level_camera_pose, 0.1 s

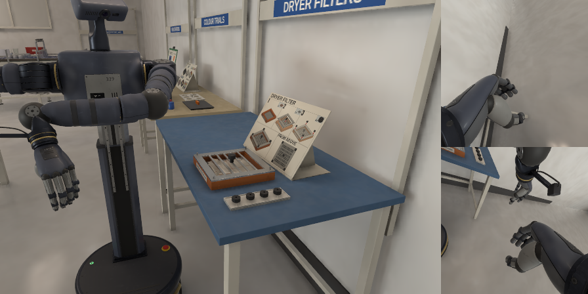R -658 346 705, 0 100 0, 89 0 -45, 30, tips 15 24 124, 21 69 125, 4 69 125, -12 69 122, -28 72 109. L -419 389 643, 1 100 -2, -66 2 75, 46, tips 15 -16 124, 21 -77 126, 4 -77 125, -12 -78 121, -28 -80 110. Base. Camera 1388, 0 36 93, 100 0 0
R336586426500600500589500455030t500500500i500500500m500500500r500500500l500500500 L395597411501600498434502575046t500500500i500500500m500500500r500500500l500500500 B500500500

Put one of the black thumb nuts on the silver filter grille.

R336587426500600500589500455030t500499500 Lm500499500r500501500 B552500503
